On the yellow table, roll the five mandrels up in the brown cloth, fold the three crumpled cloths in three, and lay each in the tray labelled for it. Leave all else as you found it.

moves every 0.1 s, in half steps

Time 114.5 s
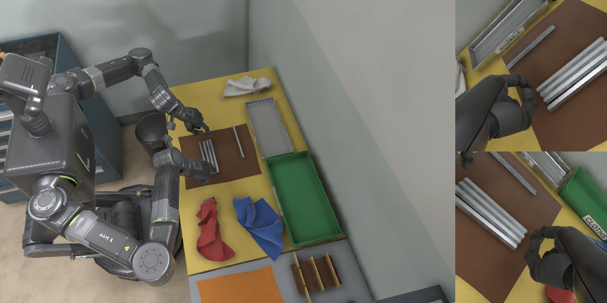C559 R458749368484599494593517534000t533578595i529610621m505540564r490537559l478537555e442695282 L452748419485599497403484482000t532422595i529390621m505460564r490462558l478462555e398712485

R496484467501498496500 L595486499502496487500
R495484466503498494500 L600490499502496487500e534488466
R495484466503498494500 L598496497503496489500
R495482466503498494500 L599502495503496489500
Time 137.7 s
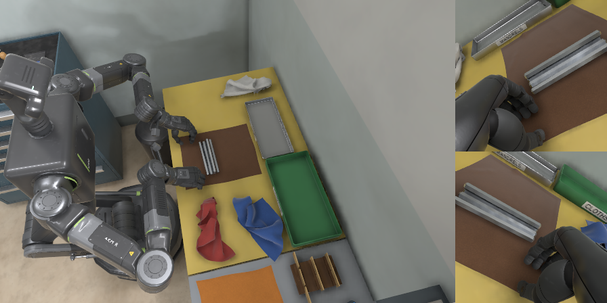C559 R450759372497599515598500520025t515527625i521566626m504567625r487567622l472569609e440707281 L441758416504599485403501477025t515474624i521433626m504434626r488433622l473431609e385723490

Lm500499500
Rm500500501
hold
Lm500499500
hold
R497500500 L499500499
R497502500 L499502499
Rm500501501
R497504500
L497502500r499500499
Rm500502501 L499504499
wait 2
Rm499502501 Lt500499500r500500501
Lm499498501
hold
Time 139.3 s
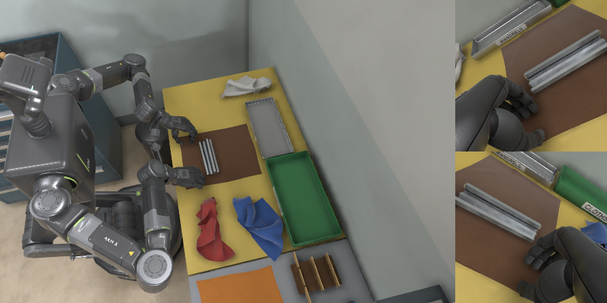C559 R450759372498599515598499520025t515527625i521566626m504566625r487567622l472569609e440708281 L441759416505599485403501477025t515473624i521433626m504433625r487433622l473431609e385723490

Rm500503501 Lm499498502
Lm500498502
Rt500506500i500494500m500496501r500495500l500495500 L499502501t500495500i500506500m500503501r500505500l500505500
R500504500 Lm500504501
R503504500i500494500r500495500l500495500 L501504501t500495500i500507499m500505500r500506500l500505500
Rt500505500i500494500m500495500r500495500l501495500 L501504501t500496500i500507500m500505500r500506500l500505500
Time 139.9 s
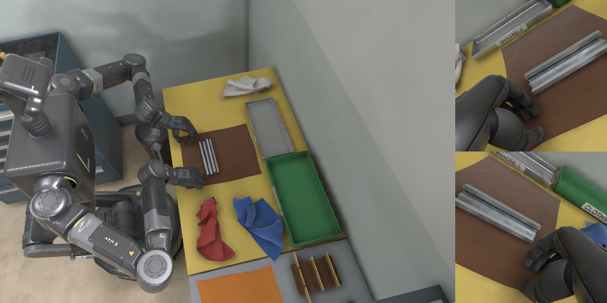C559 R451759372498599515598499520015t515532625i521561626m504563625r487563622l472565609e440707281 L442759416505599485403501477015t515469624i521439626m504437625r487438622l472435609e385723490

R500504500t500505500i500494500m500495500r500495500l501495500 L501504501t500496500i500506500m500505500r500506500l500505500
R500504500t500505500i500494500m500495500r500495500l500495500 L500502500t500496500i500505500m500504500r500506500l500505500
Rt500505499i500493499m500496500r500495500l500496500 L500502500t500496500i500507500m500504501r500506500l500505500
R500502500t500505499i500493499m500496500r500495500l500496500 L500502500t500495500i500506500m500504501r500506500l500505500
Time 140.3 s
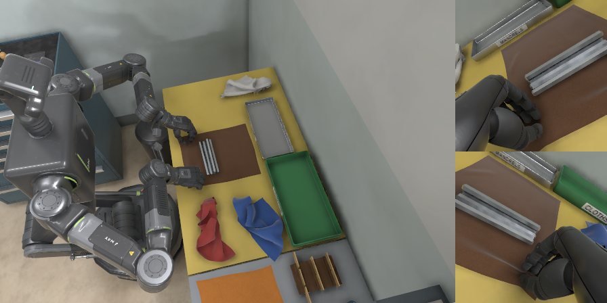C559 R452759372498599515598499520004t515537625i521554626m504558625r487557622l472559609e440707281 L443759416505599485403501477005t515464624i521446626m504442625r487445622l472441609e385723490

R500504500t500505500i500494499m500496501r500495500l500496500 L501504499t500495500i500507499m500504501r500506500l500505500
R501504499i500495499m500496501r500495500l500496500 L500504500t500495500i500506498m500505500r501506500l500505500
R500504500t500505500m500496501r500495500l500495500 L500504500t500495500m500505500l500505500
Rt500508499m500495500r500495500l500495500 Lt500493499m500504500l501505500
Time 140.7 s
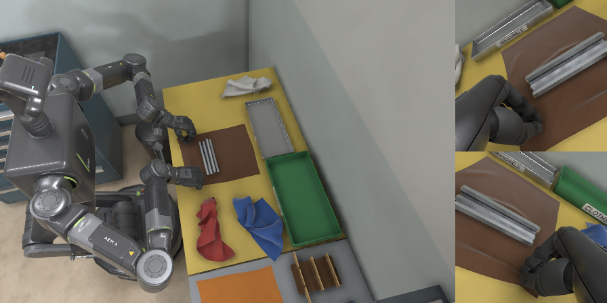C559 R452759372498599515598499520000t515538625i522551626m504553625r487551622l472554609e440707281 L443759416505599485403501477000t515461625i521452625m504448625r488452622l472448609e386723490

R497504500m500495500l500495500 Lt500492499m500504500
Rt500503499m500495500 Lm500500501
Rt501516494i498491496m500497498 Lt502483494i499508497m500502499
R497504497t503529487i498484493m501494496 Lt504471487i498515493m501506497
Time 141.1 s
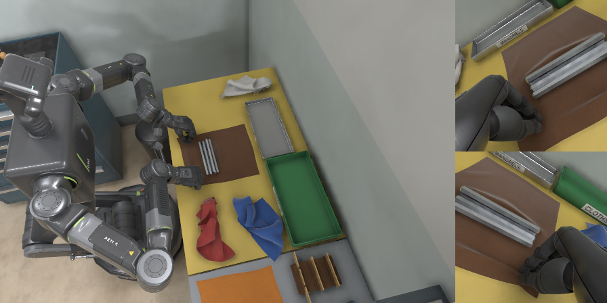C559 R452759372498599515598499520000t515539626i521550626m504549625r487547622l472549609e440707281 L443759416504599485403501477000t514459626i521451625m504451625r488453622l473451609e386723490

Rt505539481i497479490m501492495 Lt505463480i497520490m501508495
L497502500
Lt505469483
hold
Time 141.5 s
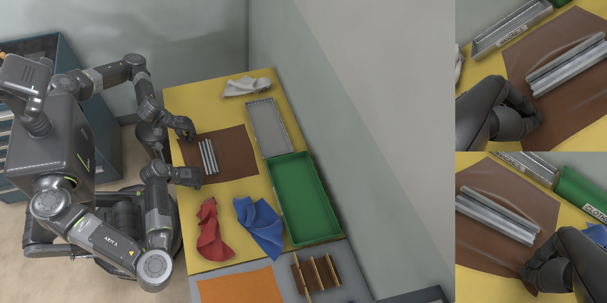C559 R452759372497599516598499521000t514544624i521545624m503551625r487547622l472549609e440707281 L443759416504599485403501477000t514453623i522450625m505451624r488454622l473451609e386723490

Ri498484492 Lm500508496
hold
hold
hold
hold
hold
Rt507532483
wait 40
L499494499
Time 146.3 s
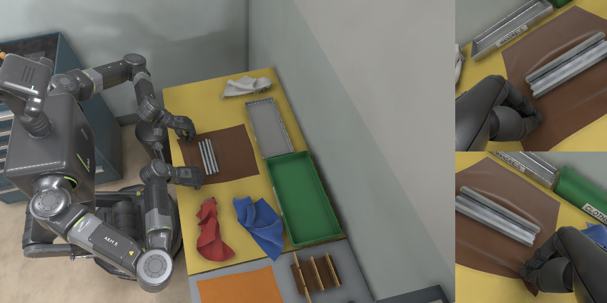C559 R452758372498599516598499520000t512545624i521546624m503553626r487547622l472549609e440707281 L443759416504599485403501477000t514453623i522451625m504451624r488454622l473451609e386723490

L497488500
hold
hold
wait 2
Lt502503501i499499500m500499501r499496500l500496500
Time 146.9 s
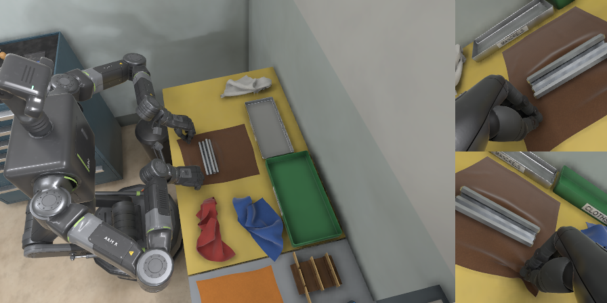C559 R452758372498599515598499520000t512545624i521545624m503553626r487547622l472549609e440707281 L443757416504599485403500477000t513453623i522450625m504451624r488453622l473451609e386723490

L500498497t501504501m500498501
Lt501500499i499501499m500499500
L500498497t500499498i500502499m500499500
Lt500497498
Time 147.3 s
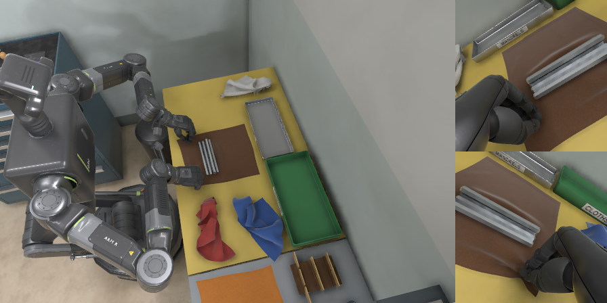C559 R452758372498599515598499520000t512545624i521545624m503553626r487547622l472549609e440707281 L443757416504599485403500477000t514457624i522448626m504450625r487449622l473447609e386723490

Lt500497499m500500501
Li500502499
hold
L499498499t500502500i500498500m500496500r500496500l499496500
L496498499501498499500t500511500i501490501m499489501r501493500l498489501
L493498499503498497500t500517500i501486501m499486501r501488500l500487500
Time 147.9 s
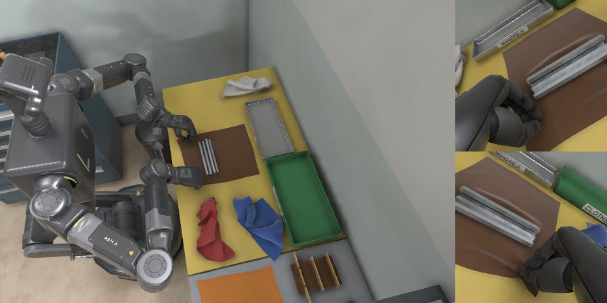C559 R452758372498599515598499520000t512545624i521545624m503553626r487547622l472549609e440707281 L443757416504599485403501476000t514459623i523446626m504446626r487446622l472443609e386723490

L492498497504498499500i500486500m500488499r501492499
L490496496504498499500i499492499m501492499r500492500l501493499
L490496496506496497500r499494500
L492498497506496497500t501501501i499499500l500497500
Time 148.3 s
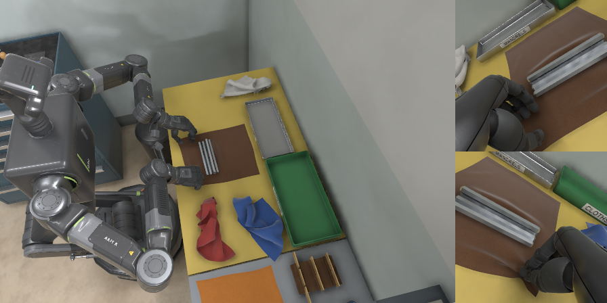C559 R452758372498599515598499520000t512545624i521545624m503553626r487547622l472549609e440707281 L441757416507599488403503474025t514473624i522433625m504433625r488434622l472432609e387723489

L492498497506496497500t501500501i499501500r500497500
L492498497i499501500
hold
L496498499503500500500
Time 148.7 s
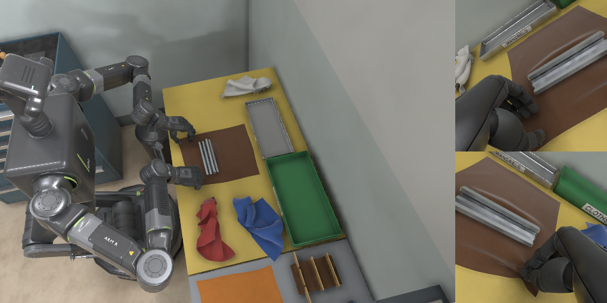C559 R452758372498599515598499520000t512545624i521545624m503553626r487547622l472549609e440707281 L440757415508599490404505473025t515473624i521433625m504433625r488432622l472431609e388724488

hold
hold
hold
L500502500
L499504501499498499500
